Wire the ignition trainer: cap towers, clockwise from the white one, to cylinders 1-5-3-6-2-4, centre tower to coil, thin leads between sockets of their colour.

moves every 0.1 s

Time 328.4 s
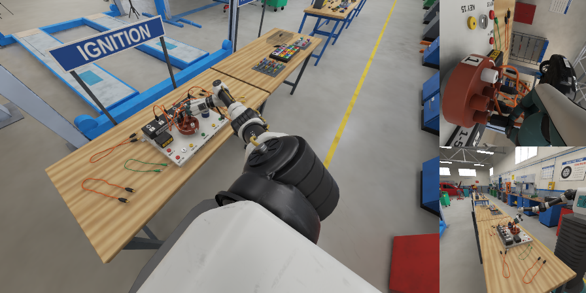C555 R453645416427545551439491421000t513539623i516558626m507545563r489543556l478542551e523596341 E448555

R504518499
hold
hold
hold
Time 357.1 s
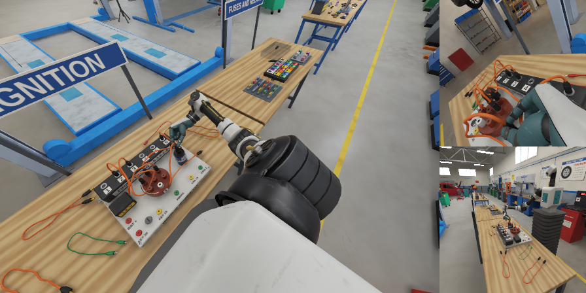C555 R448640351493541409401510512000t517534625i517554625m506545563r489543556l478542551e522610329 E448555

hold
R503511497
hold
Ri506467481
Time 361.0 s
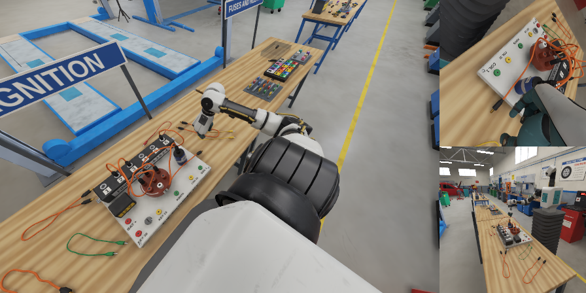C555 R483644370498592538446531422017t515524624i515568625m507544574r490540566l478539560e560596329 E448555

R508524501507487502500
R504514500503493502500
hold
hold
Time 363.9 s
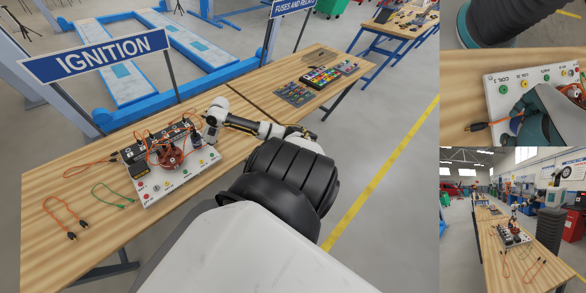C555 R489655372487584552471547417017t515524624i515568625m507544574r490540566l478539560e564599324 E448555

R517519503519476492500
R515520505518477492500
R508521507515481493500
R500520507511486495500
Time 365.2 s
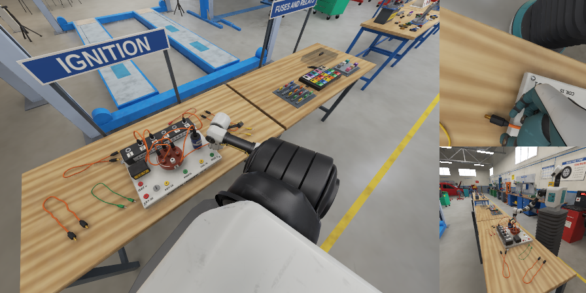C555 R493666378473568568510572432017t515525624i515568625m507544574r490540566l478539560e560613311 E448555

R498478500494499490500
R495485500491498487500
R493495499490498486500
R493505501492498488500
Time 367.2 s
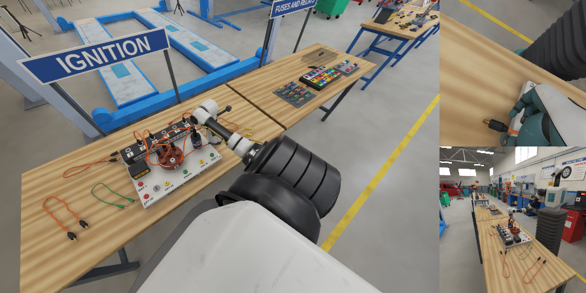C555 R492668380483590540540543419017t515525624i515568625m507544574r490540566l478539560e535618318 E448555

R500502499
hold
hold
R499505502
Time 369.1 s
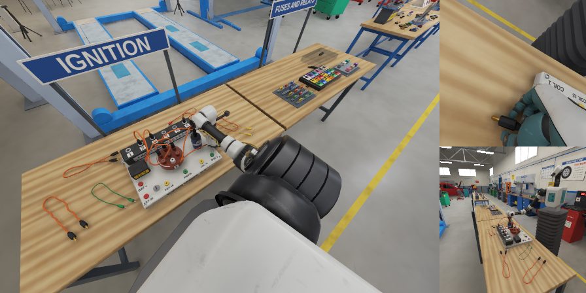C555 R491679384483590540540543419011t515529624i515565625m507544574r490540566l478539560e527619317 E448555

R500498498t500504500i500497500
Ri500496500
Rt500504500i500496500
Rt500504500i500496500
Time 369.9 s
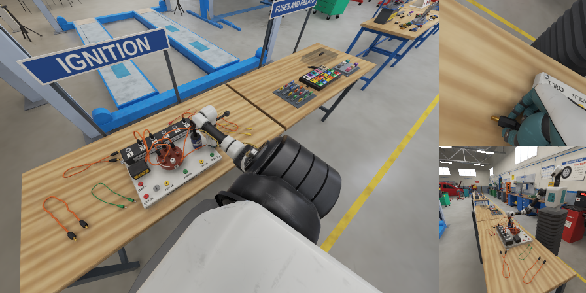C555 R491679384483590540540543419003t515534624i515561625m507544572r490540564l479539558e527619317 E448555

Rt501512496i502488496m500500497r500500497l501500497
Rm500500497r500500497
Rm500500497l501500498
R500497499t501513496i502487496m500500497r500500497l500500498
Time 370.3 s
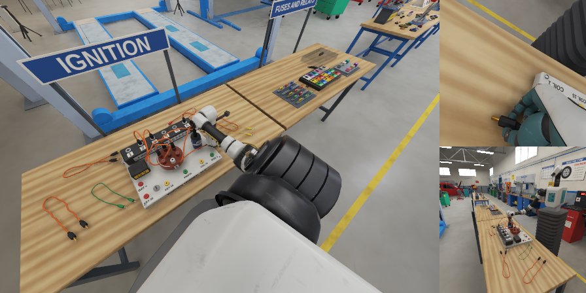C555 R491679384483590540540543419003t515534624i516561625m507544569r490540561l479539555e527619317 E448555

R500491499t501514495i502486495m500500497l500500498
R500485499501500500500i502485495m500500497r500501497l500500498
R500478499503499501500m500500497l500501498
R500474498507499502500m500500497r500501498
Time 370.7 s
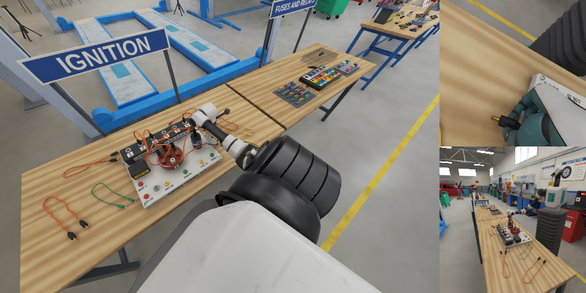C555 R491673384482589542540545420003t515535624i515561625m507544565r490541558l479540553e530619317 E448555

R498467495514497505500t501514496m500501498r500501498
R494460491519496510500
R490452488521496513500t501516495i503483494m500501499r500501499l500501499
R486447487521497515500t502520493i504480492r500501499
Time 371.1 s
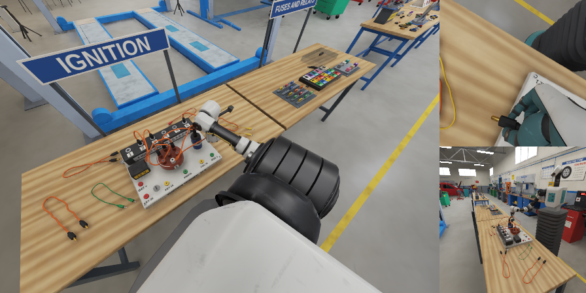C555 R488657382470573561536568436004t515534624i515561625m507545563r490541557l478540552e547617314 E448555

R482446485518497516500t502523491i504477490l500501499
R477448482514498517500t503525489i504474488r499501499
R469455478508500521500t504528487i504471486
R463465475502502525500t504531486i504469484
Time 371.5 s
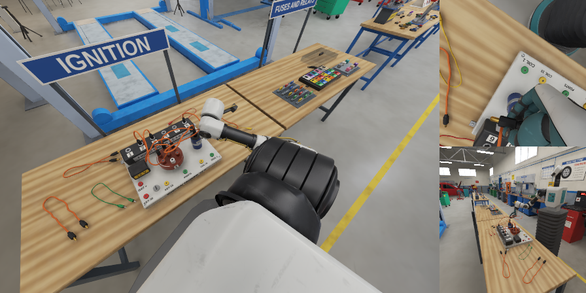C555 R480637376455551573520586453003t515535624i518561625m507545563r490542556l478541551e561608316 E448555

R459477473495506528500i504468484
R457488472489509529500
R458495473485511529500t505530486
R461498474483512528500t505527488i505471487r500501500
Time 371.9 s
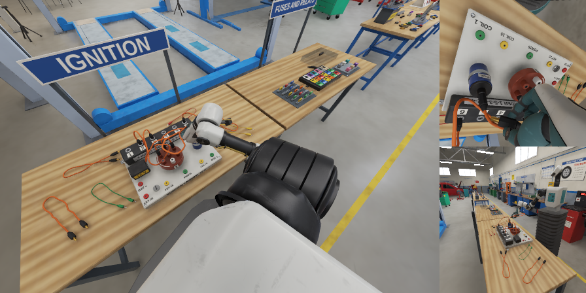C555 R461628363445537575474577442003t515535624i517560625m507545563r489543556l478541551e557616309 E448555

R462499475481512527500t502524490i503475489
R463500476480512526500t502528488i505473488
R463502476478512525500t499532485i506470485
R463502474477512523500t495537483i504472485
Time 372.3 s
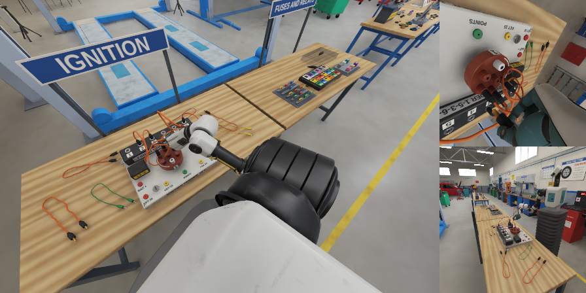C555 R446629353445539574438540432004t523533625i516557625m507545563r490543556l478541551e544627292 E448555

R468509478478512519500
R475514484479511516500t496529488i504477489
R486520492483508510500t495520493i503485494m500500499r500500499l500501499
R495524497488506505500t495518494i502486495l500501500
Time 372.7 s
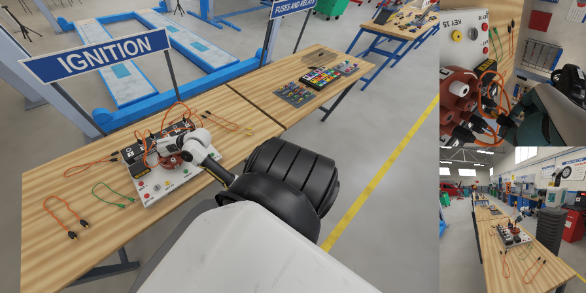C555 R436635347447549569422504437004t521533625i517559625m507545562r490543556l478542551e536632281 E448555

R499522499
R499517499498501500500t499517495
R499509499t499517494m500500501
R499503499t499519493i503483493
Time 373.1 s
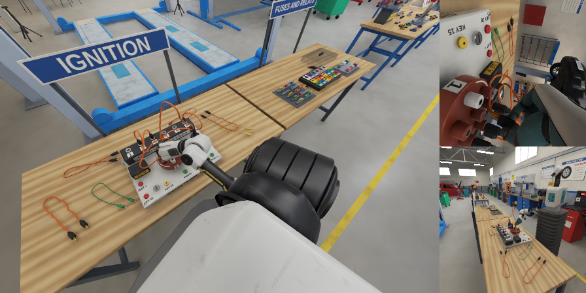C555 R436642347448552568420499439004t518534625i516560625m507545562r490543555l478542550e536632278 E448555

Rt499518494i502484494
hold
hold
hold
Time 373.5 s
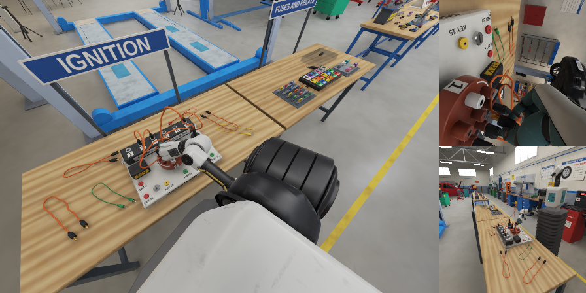C555 R436643347448552568420500439004t517534625i516560625m507545562r490543555l478542550e536632278 E448555

hold
hold
hold
hold
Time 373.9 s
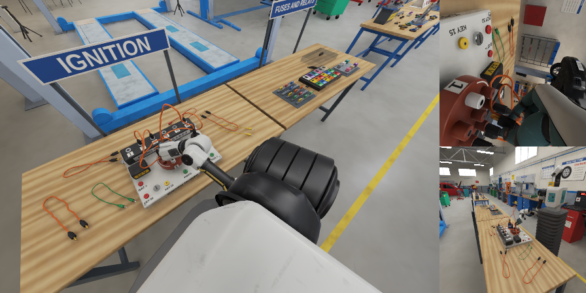C555 R436643347448552568420500439004t517534625i516560625m507545562r490543555l478542550e536632278 E448555

R498502502
R498506505
R499507504
R499505501
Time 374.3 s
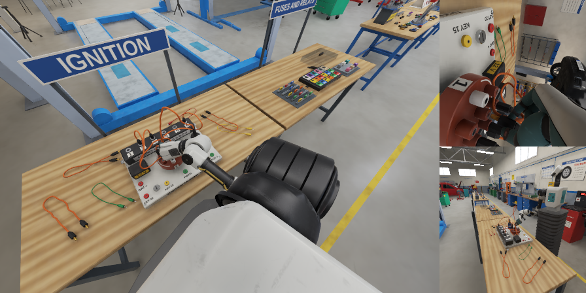C555 R436644348448552568420500439004t517534625i516560625m507545562r490543555l478542550e536632279 E448555

R499504500
R499503500
R499503499
R499502499
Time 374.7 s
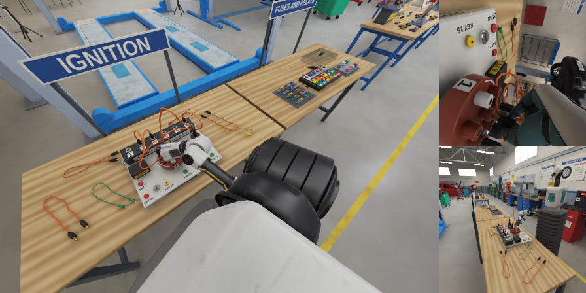C555 R436646348448551568420500439004t517534625i516560625m507545562r490543555l478542550e536632279 E448555

R499502500t500519494i503483494r500500501
R499501500t501522492i504479492
Rt501525490i504476490
Rt502528488i505473488
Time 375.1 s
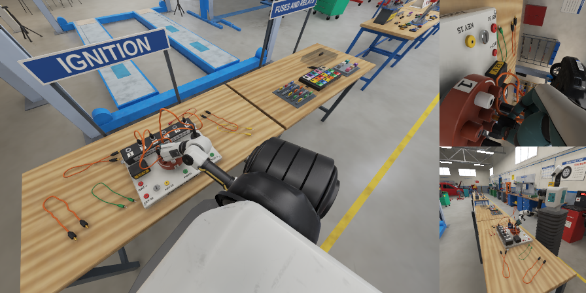C555 R436647348448551568420500439003t517535625i516560626m507545563r490543556l478542551e536632279 E448555

Rt502531486i504469485
R500502500t502533484i503467483
hold
R499501499t504538480i508463479
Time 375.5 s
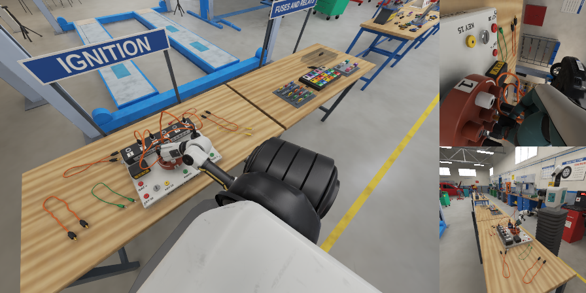C555 R436647348448551568420500439003t517535624i515560626m507545563r490543556l478542551e537632279 E448555

R500502497t504539479i508462478
R501503497
R501505498
R500507500
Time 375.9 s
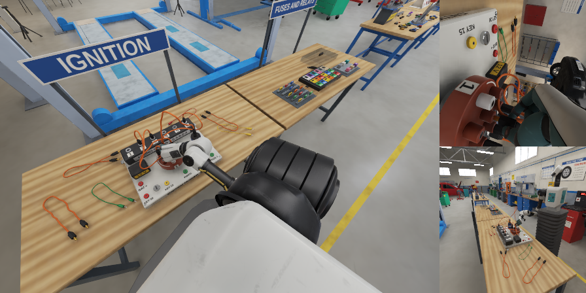C555 R436647348448551568420499439002t516536624i515560626m507545563r490543556l478542551e537632278 E448555

R501508500
R501509500
R502511500
R501509500
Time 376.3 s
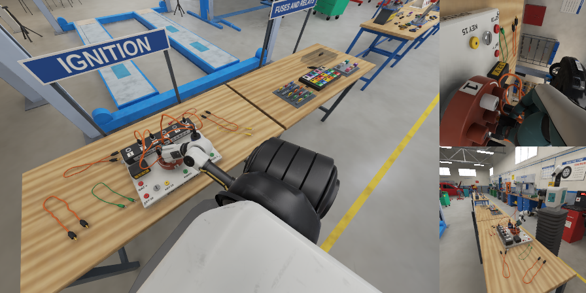C555 R436649348447551568420499439002t516536624i515561626m507545563r490543556l478542551e538632279 E448555

hold
hold
hold
R500502500t505535482i508463480l501499501
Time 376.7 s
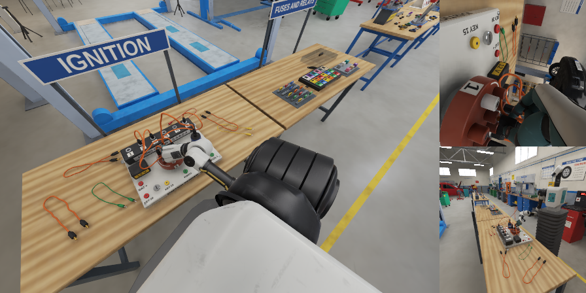C555 R436649348447550568420499439002t515537624i515561626m507545563r490543556l478542551e538631279 E448555

R500498499t502520491i504477490m499500503r500498503
R500496499t500499499i501497498m499497507r500498507l502496505
R499496499t499490500i500506499m499498510r500498508l501498507
R499493499t499488501i500507500r500499506
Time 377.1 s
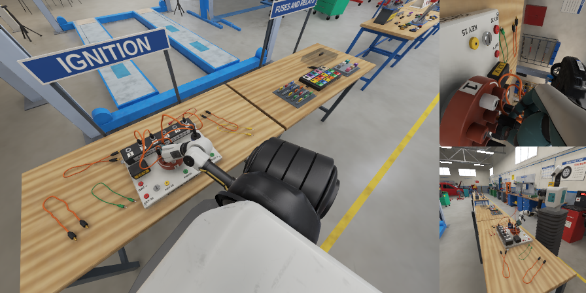C555 R437648348448552568420499439003t516535624i515562625m506543567r490541561l479540554e538632278 E448555

R499490498t498489500i499507500r500499503
R498490497t499496501i499506501m500500502r500500502l500500502
R497491498m500501502
R497493499t500502500i499505501r500500501
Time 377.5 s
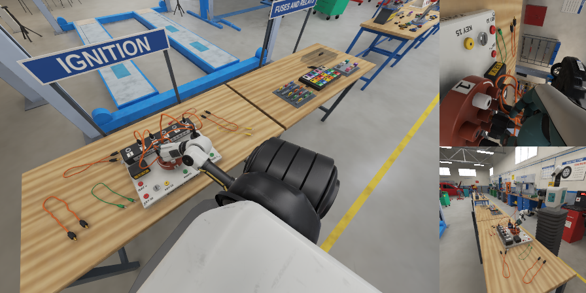C555 R436645347448552568420500439016t515524625i516567625m506543574r490540566l479539559e536632278 E448555

R497496499
hold
hold
R498498500t500505500i499498501
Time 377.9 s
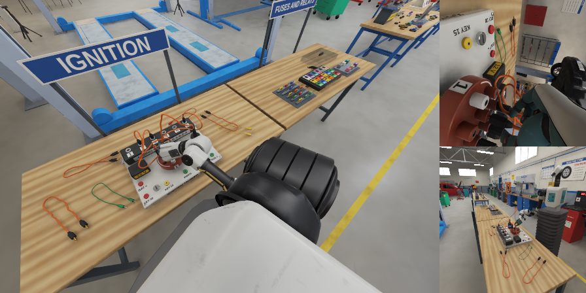C555 R436644347448552568420500439015t515526624i516568625m506544575r490540566l479539559e536632278 E448555

Ri499497500
Ri499496500
R498499500t500504500i500495500
Rt500504500
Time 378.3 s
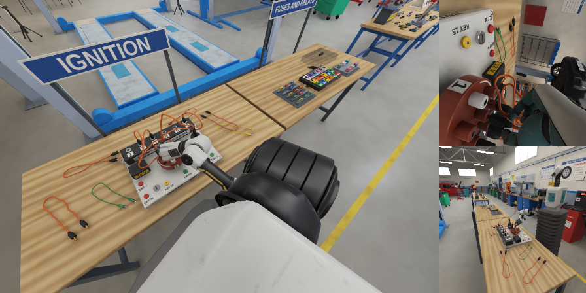C555 R436644347448552568420500439007t515531624i515562625m506544575r490540566l479539559e536632278 E448555

Rt500504500i500496500
Rt500504500i500495500
Rt500501500
Rt500501500i500499500
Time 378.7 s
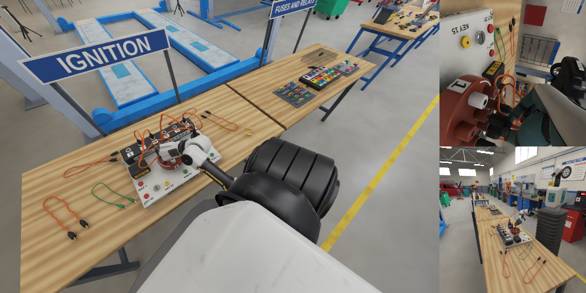C555 R436644347448552568420500439002t515534625i516558626m506544575r490540566l479539559e536632278 E448555

Rt501511497i502490497m500500498r500500499l500500499
Rt502521493i503481492m500500497r500500497l500500497
Rt503527489i505475488l501500497
Rt503526489i505475488m500500497r500500497
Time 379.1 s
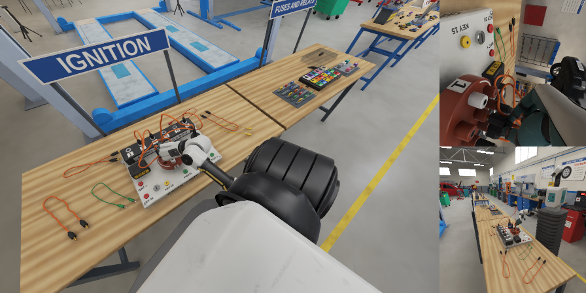C555 R436644348448552568420500439000t515537624i516556625m506544572r490540563l479539557e536632278 E448555

Rt503526489i505475488m500500497r500500497l501501498
Rt504530486i506471485m500500497l501501498
R500501499t504532484i506469483m500500497r500500497l500500498
R500503498m500500497r500500497l500500498
R501505498m500500497l500500498
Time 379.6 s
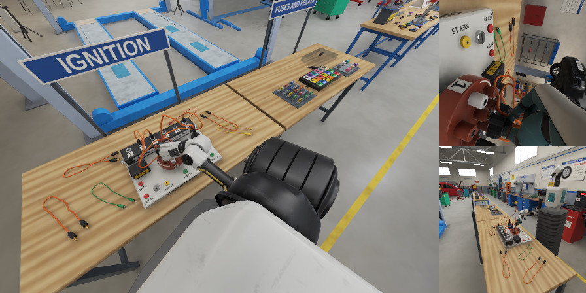C555 R436644348448551568420500439000t514538624i516556625m506544568r490540560l479540554e536632278 E448555

R501508499t505532484m500500497r500501497l500501498
R502510499
R502512499i507468482m500500497l500501498
R502515500
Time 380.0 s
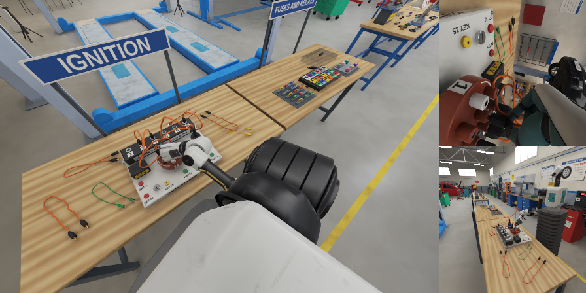C555 R436645348447550569420499439000t513538624i516556625m506544565r490541557l479541552e537632278 E448555

R502517500m500501498r500501499l500501499
R503519500
R503521500
Rr499502499
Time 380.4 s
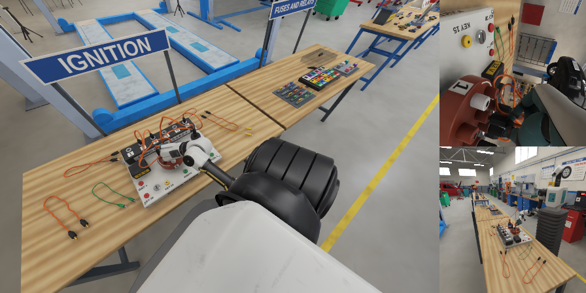C555 R435645348446548569420498439000t512539623i516557626m506545563r490542556l478542551e537632279 E448555

hold
hold
R505520501497500493500
R506520502497499491500
R505520502497499492500
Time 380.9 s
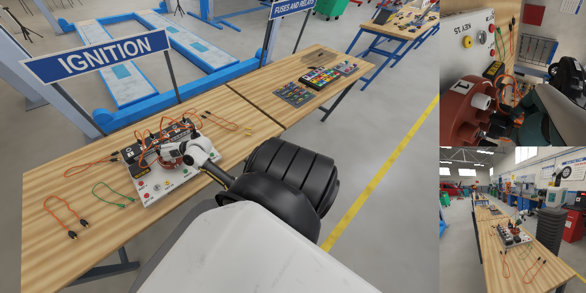C555 R436646349447551568421499439000t512540623i516558626m506545563r490543556l478542551e537632281 E448555

hold
hold
hold
R502507499t506529486i507467483
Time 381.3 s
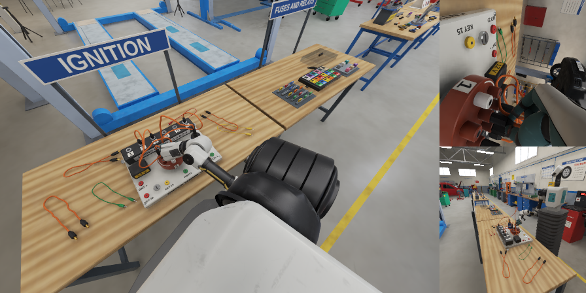C555 R436646349447552568421500439000t513540623i516558626m506545563r490543556l478542551e537632281 E448555

R500499499t505518492i505477490m500499503r500499502l500499501
R500498499t503499499i501497497r500498507l501498505
R500499499t501487501i499510500m500498509l501497506
Rt500485501i499512500r500499504l501498507
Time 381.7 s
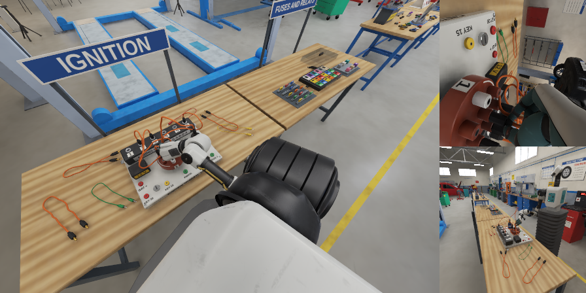C555 R436646348449554567421501439001t515536623i516560625m506544567r490541561l479540555e536632279 E448555

Rt500486501i499512501r500500502
Rt500494500i499510500m500500502r500500502
Rt500499500m500500502
Rt500501500i500505500r500500502
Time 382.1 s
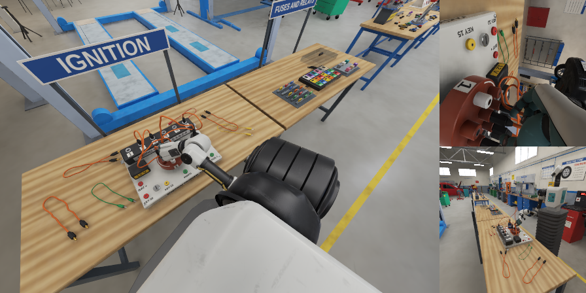C555 R436646348450555567421502439018t515524624i515570625m506543573r490541564l479539559e535632279 E448555

hold
R498499500
R497499500i499501501r500499501
hold
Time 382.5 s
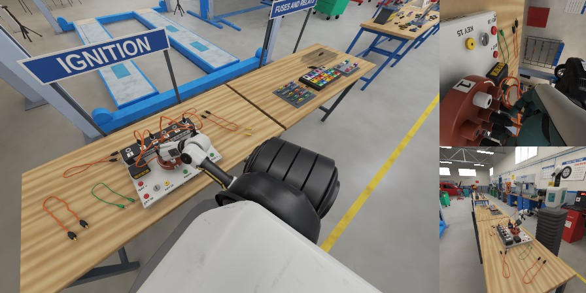C555 R436646348450555567421502439018t515524624i515572625m506543574r490541565l479539559e535632279 E448555

Ri499500501
hold
Ri499500500
R500495497
R503488494i499500500
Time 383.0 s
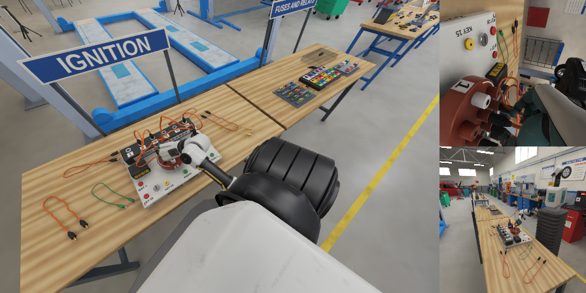C555 R436645347450555567421502439017t515524624i515570626m506543574r490540566l479539559e535632279 E448555

R506481490
R507476488
R505478488500501499500
R500484490i501499499
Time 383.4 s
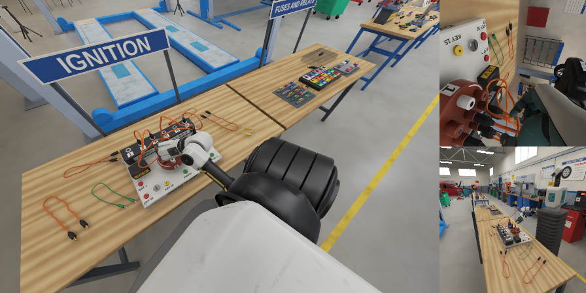C555 R439636343450555567421503439018t515524624i514570626m506543574r490540566l479539559e536632277 E448555

R497490493
hold
hold
hold
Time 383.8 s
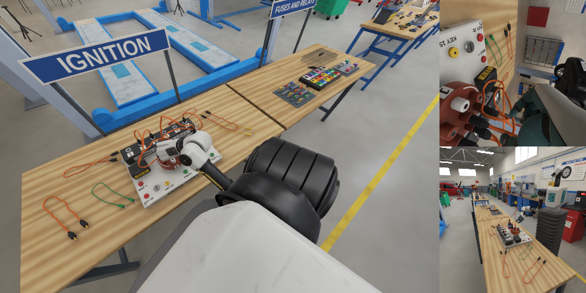C555 R439635342451555567420503439017t515524624i515569625m506543574r490540566l479539559e533632275 E448555

R499499499
B500500501
B501502508
B503506520
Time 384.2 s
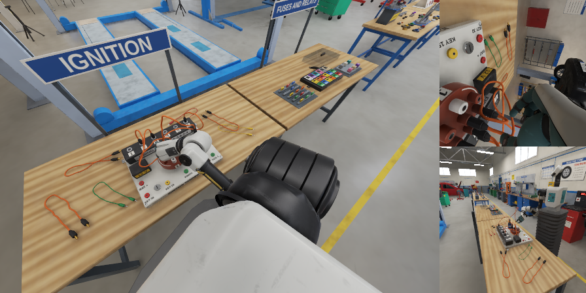C555 R438635342450555567421503439017t515524624i515569625m506543574r490540566l479539559e533632274 E448555

B506511535
B508516548
B509519560
B510521568
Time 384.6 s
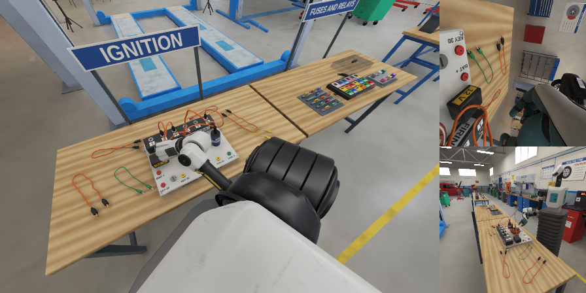C555 R438635341451555567421503439017t515524624i515569625m506543574r490540566l479539559e534633273 E448555

B511523573
B511524574
B511523572
B510521567
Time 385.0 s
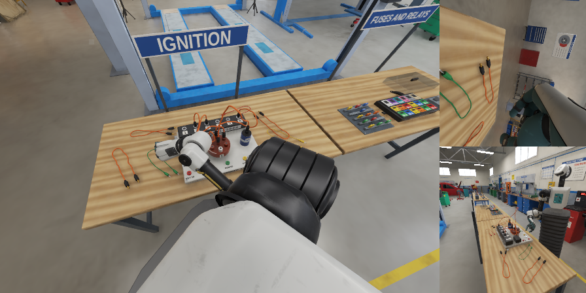C555 R438635341451555567420503439017t515524624i515569625m506543574r490540566l479539559e533632274 E448555

B509518559
B507515549
B506511535
B503506520
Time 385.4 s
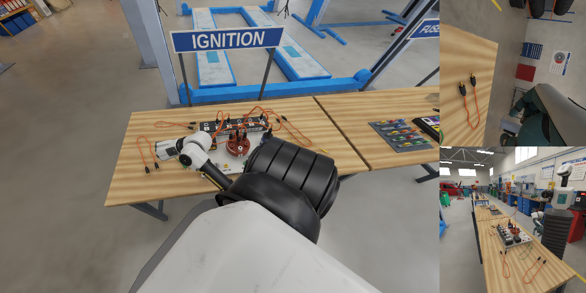C555 R439635342451555567420503440017t515524624i515569625m506543574r490540566l479539559e535632275 E448555

B502502509
B505499511
B511498524
B517498539
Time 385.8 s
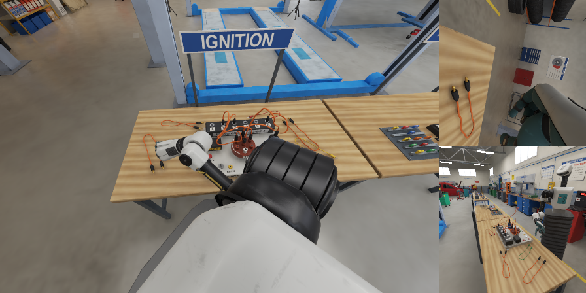C555 R438634342450555567421503439017t515524624i515569625m506543574r490540566l479539559e533632275 E448555

B522498552
B527498562
B530498569
B532498573
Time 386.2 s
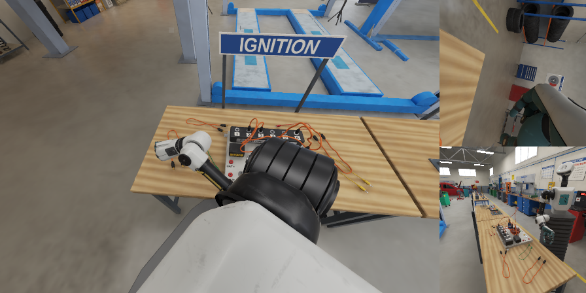C555 R438635342451555567421503439017t515524624i515569625m506543574r490540566l479539559e532632274 E448555

B532498574
B531498571
B528498565
B525498557
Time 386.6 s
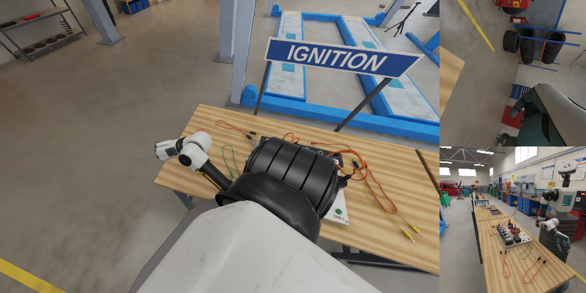C555 R438635341451555567420503439017t515524624i515569625m506543574r490540566l479539559e535632271 E448555

B520499545
B514499532
B507499517
hold
